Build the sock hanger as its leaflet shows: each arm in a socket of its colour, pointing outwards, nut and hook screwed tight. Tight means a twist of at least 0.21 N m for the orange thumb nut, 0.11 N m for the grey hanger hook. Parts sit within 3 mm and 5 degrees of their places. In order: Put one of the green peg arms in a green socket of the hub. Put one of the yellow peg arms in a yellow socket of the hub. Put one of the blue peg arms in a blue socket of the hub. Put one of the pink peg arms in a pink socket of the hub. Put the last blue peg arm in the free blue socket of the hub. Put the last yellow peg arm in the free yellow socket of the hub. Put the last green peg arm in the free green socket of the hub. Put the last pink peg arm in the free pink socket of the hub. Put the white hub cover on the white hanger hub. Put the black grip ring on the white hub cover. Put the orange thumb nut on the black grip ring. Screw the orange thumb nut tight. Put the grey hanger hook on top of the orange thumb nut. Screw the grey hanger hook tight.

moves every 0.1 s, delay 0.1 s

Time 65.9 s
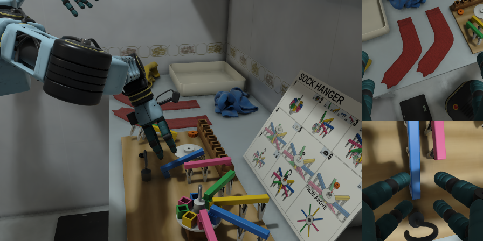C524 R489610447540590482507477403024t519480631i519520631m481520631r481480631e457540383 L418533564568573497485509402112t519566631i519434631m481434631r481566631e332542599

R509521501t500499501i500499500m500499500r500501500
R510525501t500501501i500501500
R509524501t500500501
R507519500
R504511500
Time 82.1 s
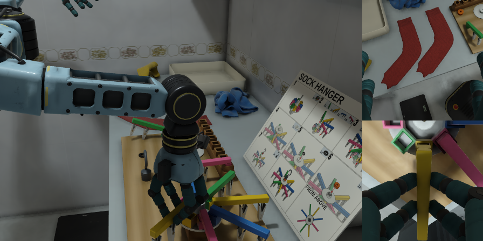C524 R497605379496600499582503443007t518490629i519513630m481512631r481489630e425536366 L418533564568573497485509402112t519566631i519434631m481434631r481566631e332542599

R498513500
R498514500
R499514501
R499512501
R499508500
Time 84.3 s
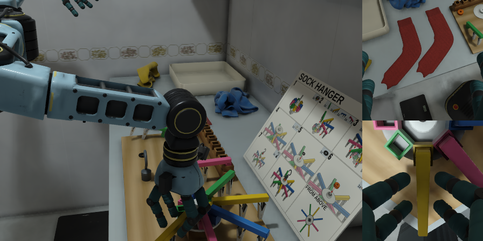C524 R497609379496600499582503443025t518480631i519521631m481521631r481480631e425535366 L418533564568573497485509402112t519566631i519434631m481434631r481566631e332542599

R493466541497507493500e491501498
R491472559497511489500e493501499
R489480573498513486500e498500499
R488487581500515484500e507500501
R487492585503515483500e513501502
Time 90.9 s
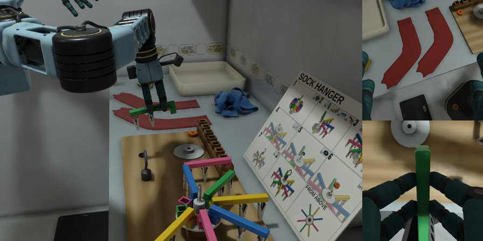C524 R484586460519598508518505402007t518489630i519512631m481512631r481489630e452536379 L418533564568573496485509402112t519566631i519434631m481434631r481566631e332542599

R509492416492501500500e437510464
R506497415492501503500e439510471
R503501414492500506500e441510477
R502507414494500509500e449507485
R503512415496500511500e456505489
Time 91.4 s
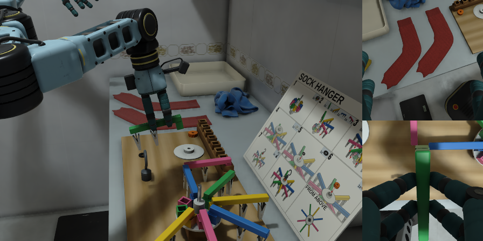C524 R487584426517599499517496402007t518489630i519512631m481512631r481489630e428539367 L418533564568573496485509402112t519566631i519434631m481434631r481566631e332542599

R504521419499500512500e467502494
R505529424501500512500e476500496
R505538437502500510500e485501498
R503543452502501507500
R501539469
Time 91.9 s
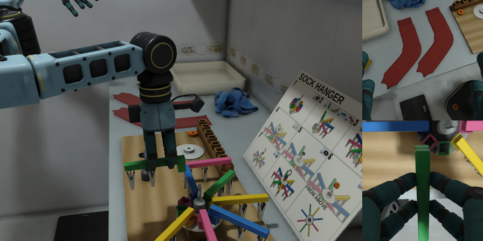C524 R489594397502600500517500402007t518489630i519512631m481512631r481489630e418540365 L418533564568573497485509402112t519566631i519434631m481434631r481566631e332542599

R500531482
R499519492
Ri500459468m500460469r500538472
hold
hold
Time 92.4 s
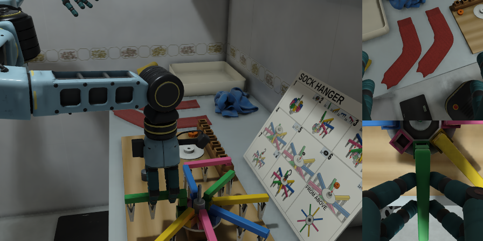C524 R489604391499600501517501401007t518489630i519512631m481512631r481489630e418540365 L418533564568573497485509402112t519566631i519434631m481434631r481566631e331542599

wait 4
R499499501
hold
hold
hold
R499502501500499500500
R498504501499499501500
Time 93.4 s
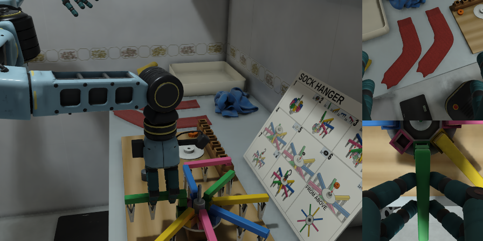C524 R489605391499600501517501401007t518489630i519512631m481512631r481489630e418540365 L418533564568573497485509402112t519566631i519434631m481434631r481566631e331542599

R498507501
R498510501
R499513500t500526485i500459467
R499515500e504503501
R499514500e504503501
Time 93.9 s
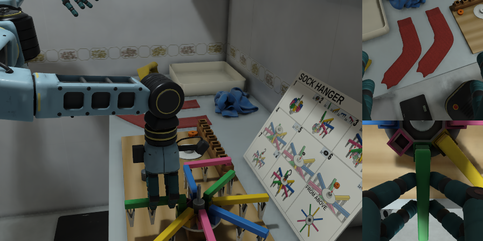C524 R489609391498600500517500402007t518489630i519512631m481512631r481489630e419540365 L418533564568573497485509402112t519566631i519434631m481434631r481566631e331542599

R499512500e501502500
R499508500e500502500
hold
hold
hold
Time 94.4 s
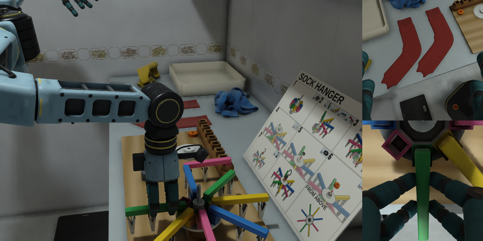C524 R489612391499600500517500402007t518489630i519512631m481512631r481489630e420540366 L418533564568573497485509402112t519566631i519434631m481434631r481566631e332542599

hold
Rt500514494i500476487m500477488r500522489
Rt500501500i500501500m500499500r500499500
Rt500498500i500502500m500502500r500498500
Rt500496500i500504500m500504500r500496500
Rt500493500i500507500m500506500r500494500
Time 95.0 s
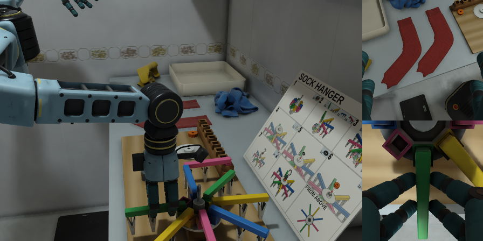C524 R489612391499600500518500402012t518486631i519515631m481515631r481486631e420540366 L418533564568573497485509402112t519566631i519434631m481434631r481566631e332542599

Rt500492500i500507499m500507499r500493499
Rt500495501i500504500m500504500r500496500
Rt500499500r500498500
R499496500
R499491500
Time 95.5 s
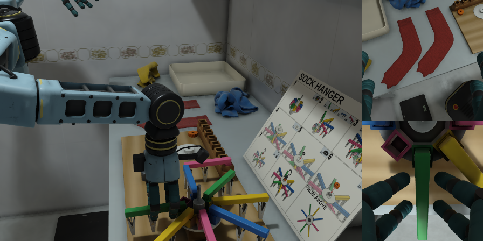C524 R489612391499600500518500402024t518480631i519521631m481520631r481480631e420540366 L418533564568573497485509402112t519566631i519434631m481434631r481566631e332542599

R500483502499502499500
R501475504499507498500
R504472510499516495500
R507475517498528492500e500502500
R511482523499540488500e504503501
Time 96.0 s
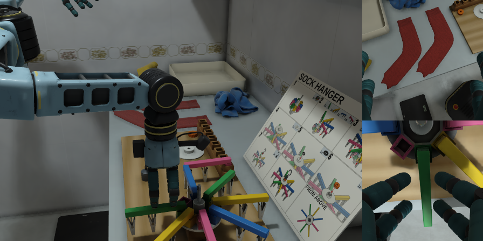C524 R490604394503600498503498400024t518480631i519521631m481520631r481480631e419540365 L418533564568573497485509402112t519566631i519434631m481434631r481566631e332542599

R514489528501550485500e505506501
R516494532504555482500e509504502
R517496534507558481500e511505502
R517498534511559482500e514505503
R517499534514559484500e518506504
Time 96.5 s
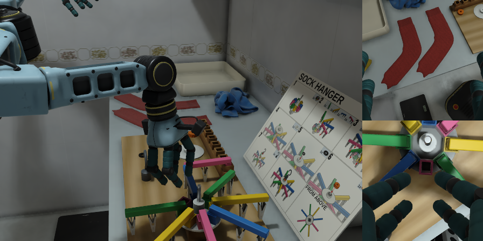C524 R498601406522597493435510425024t518480631i519521631m481520631r481480631e423542366 L418533564568573497485509402112t519566631i519434631m481434631r481566631e332542599

R518499534517559487500e525505507
R518499534520559491500e528503508
R519500534521559494500e532501510
R519500534522559497500e535497512
R519500534521559501500e539495516
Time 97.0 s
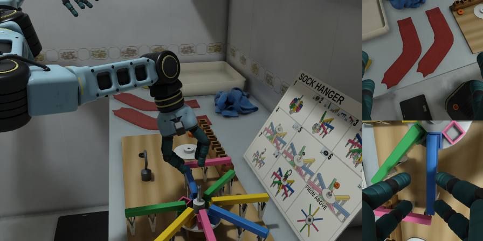C524 R506601420530595495405530501024t518480631i519521631m481520631r481480631e434543369 L418533564568573497485509402112t519566631i519434631m481434631r481566631e332542599

R519501534520559505500
R519501534518559508500
R519501534516559511500
R519502533513558513500
R518504532510556513500
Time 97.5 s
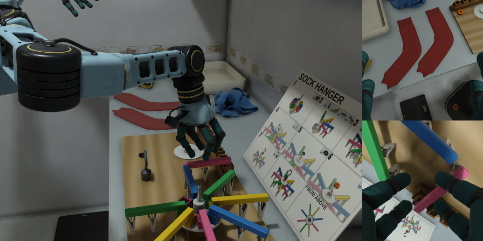C524 R513602432518598499430514570024t518480631i519520631m481520631r481480631e448539376 L418533564568573497485509402112t519566631i519434631m481434631r481566631e332542599

R516505528507549512500
R512505522504538509500
R507504514502525506500
R503502507501514503500
R501500503
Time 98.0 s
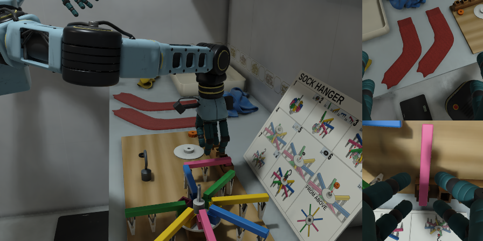C524 R518604442504600500479500598024t518480631i519520631m481520631r481480631e462534388 L418533564568573497485509402112t519566631i519434631m481434631r481566631e331542599

hold
hold
hold
R499506500499500499500
R499513500498500499500
R499522500498500499500
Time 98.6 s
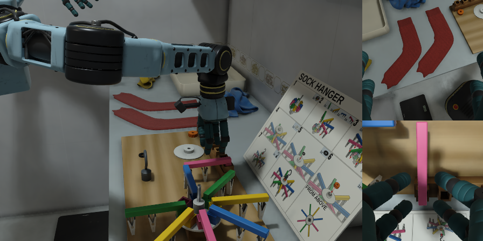C524 R519605442503600500482501598024t518480631i519520631m481520631r481480631e463534390 L418533564568573497485509402112t519566631i519434631m481434631r481566631e331542599

R500526499498500499500
R499525499
R499520499
R499512500
hold
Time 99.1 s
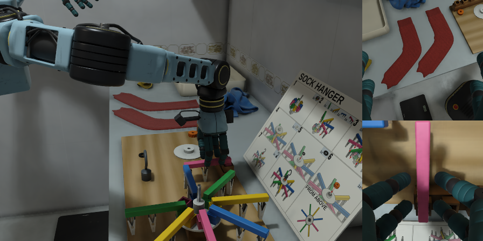C524 R519614442504600498483503598024t518480631i519520631m481520631r481480631e465535391 L418533564568573497485509402112t519566631i519434631m481434631r481566631e331542599

hold
hold
hold
Rt500504500i500494500m500495500r500505500
hold
Rt500504500m500495500
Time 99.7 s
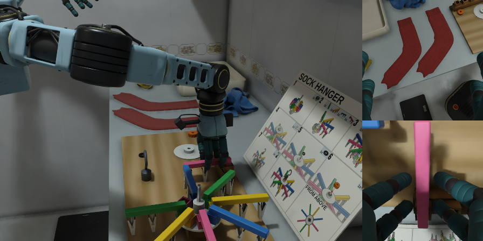C524 R519615442504600498482503598018t518483631i519517631m481517631r481483631e465536392 L418533564568573497485509402112t519566631i519434631m481434631r481566631e331542599

Rt500504500i500494500m500495500r500505500
Rt500504500i500494500m500495500r500505500
Rt500504500i500494500m500495500r500505500
Rt500504498i500492496m500492497r500507497
Rt500515492i500475486m500476487r500524487
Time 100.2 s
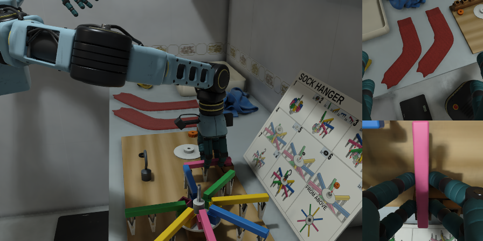C524 R519615442504600498482503598010t518486631i519513632m481513632r481486632e465536392 L418533564568573497485509402112t519566631i519434631m481434631r481566631e331542599

Rt500525486i500463473m500463474r500537475
Rt500527484i500460470m500460470r500539471
Ri500461470
hold
R499498499
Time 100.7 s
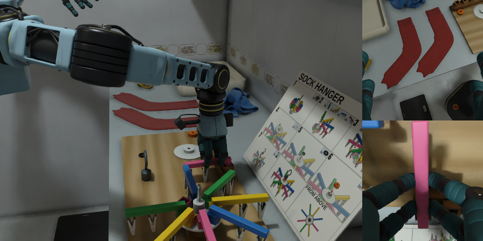C524 R519615442504600498482503598007t518488629i519511631m481512631r481488630e465536392 L418533564568573497485509402112t519566631i519434631m481434631r481566631e331542599

R499495499m500461471
R499489499
R499482500
R499477500
R499473500
R499471500
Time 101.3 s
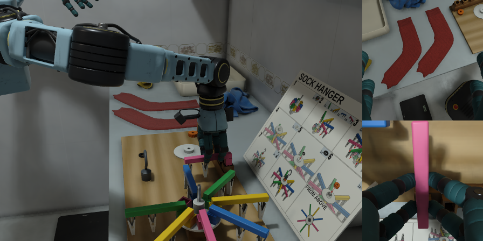C524 R519610442504600498482503598007t518488629i519511631m481512631r481488630e464535390 L418533564568573497485509402112t519566631i519434631m481434631r481566631e331542599

R499470500
R499470499
R499470499
R495469495500503497500
R489468487501508492500
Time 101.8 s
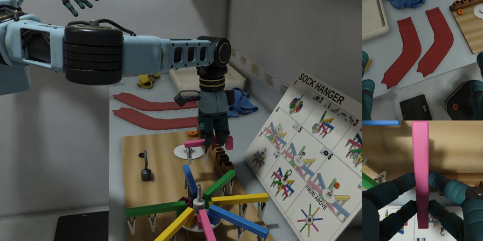C524 R519598442505600498483503598007t518488629i519511631m481512631r481488630e462533388 L418533564568573497485509402112t519566631i519434631m481434631r481566631e331542599

R479470474502516487500
R469475460504524481500e444524456
R460483449505531482500e432535455
R455494442506536489500
R455507441506537501500
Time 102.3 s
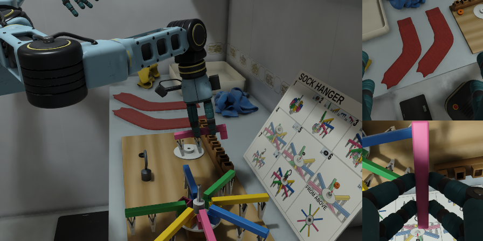C524 R509588428524597498511499599007t518488629i519511631m481512631r481488630e441543372 L418533564568573496485509402112t519566631i519434631m481434631r481566631e332542599

R458519442506537513500t501525486m500461470
R464529450506532520500
R471537460506525520500e477508495
R480537472504517516500e488506498
R488532484502510510500e494504499
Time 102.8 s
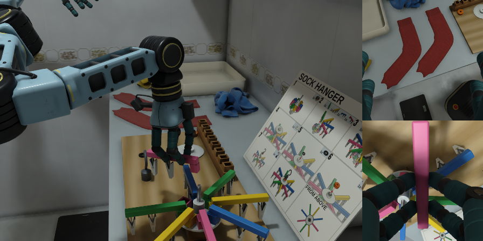C524 R494597408507600499552497585007t519488629i519511631m481511631r481488630e426549368 L418533564568573497485509402112t519566631i519434631m481434631r481566631e332542599

R494521492
hold
hold
R498501500
hold
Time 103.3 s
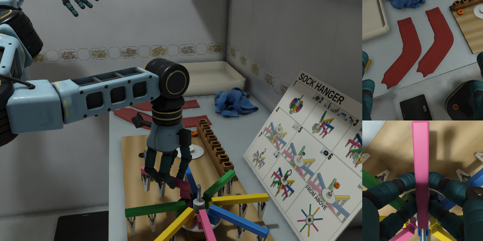C524 R492604405501600500558500582007t519488629i519511631m481511631r481488630e425549368 L418533564568573497485509402112t519566631i519434631m481434631r481566631e332542599

hold
R498502501
R498504501500501499500
R498507501
R498510501
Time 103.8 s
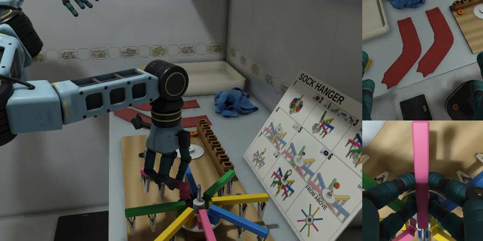C524 R492606406501600500558499581007t519488629i519511631m481511631r481488630e425549368 L418533564568573497485509402112t519566631i519434631m481434631r481566631e332542599

R498513500
R499515500
R499515500
R499513500
R499508500
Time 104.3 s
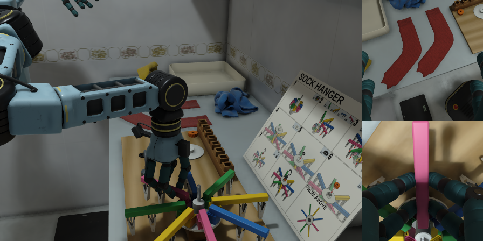C524 R492611406501600500559500581007t519488629i519511631m481511631r481488630e425549368 L418533564568573497485509402112t519566631i519434631m481434631r481566631e332542599

hold
hold
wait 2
Rt500513494i500478488m500478488r500522489
Rt499500500i500499500m500500501r500500501
Rt500498500i500502500m500502500r500498500
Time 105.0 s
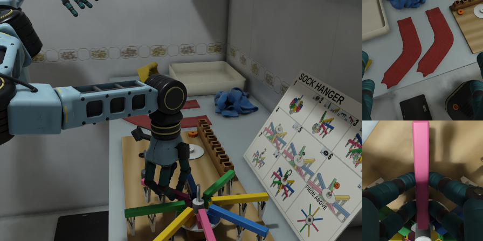C524 R492612406502600500558499581008t519487630i519512631m481512631r481488630e425549368 L418533565568573497485509402112t519566631i519434631m481434631r481566631e332542599

Rt500496500i500504500m500504500r500496500
hold
hold
Ri500504500m500503500r500498500
R499499500499500500500t500499501m500503500r500497500
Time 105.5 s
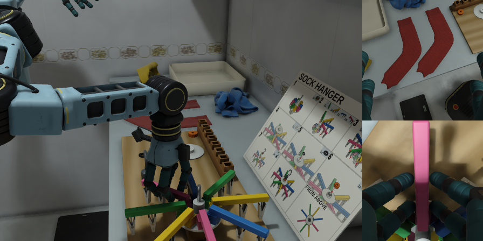C524 R492613406501600500558499581017t519483630i519516631m481516631r481484631e425549368 L418533564568573497485509402112t519566631i519434631m481434631r481566631e332542599

R499496500t500498501i500503500m500503500
R499491500e499503500
R499481503500499499500i500501500
R500470508500497497500
R502465521499491494500t500499500
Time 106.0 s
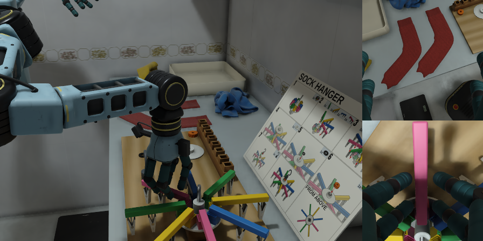C524 R492608407502600499558499582021t519481631i519519631m481519631r481481631e425549368 L418533564568573497485509402112t519566631i519434631m481434631r481566631e332542599

R504466538497483489500
R507473555496475485500e522494505
R509483569496469482500e532491509
R511492577497466483500
R511499581498464486500
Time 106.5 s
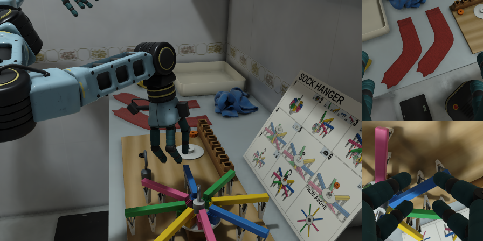C524 R496598428522598498528496596022t519481631i519519631m481519631r481481631e435546370 L418533564568573497485509402112t519566631i519434631m481434631r481566631e332542599

R512505582498463493500
R512510582498463500500
R513516581496464508500
R513523579494465514500
R512530573494468517500
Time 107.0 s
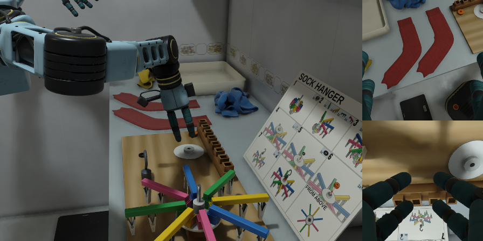C524 R502603460520598504478501598022t519480631i519519631m481519631r481481631e463533389 L418533564568573497485510402112t519566631i519434631m481434631r481566631e332542599

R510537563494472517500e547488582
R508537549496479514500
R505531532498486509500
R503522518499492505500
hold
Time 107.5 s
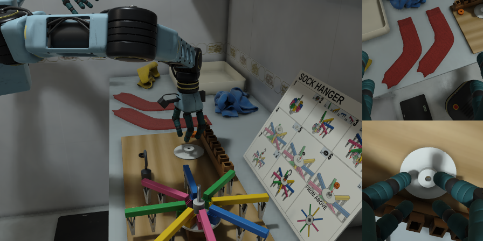C524 R505616479501600500452501587022t519480631i519519631m481519631r481481631e476531414 L418533565568573497485509402112t519566631i519434631m481434631r481566631e332542599

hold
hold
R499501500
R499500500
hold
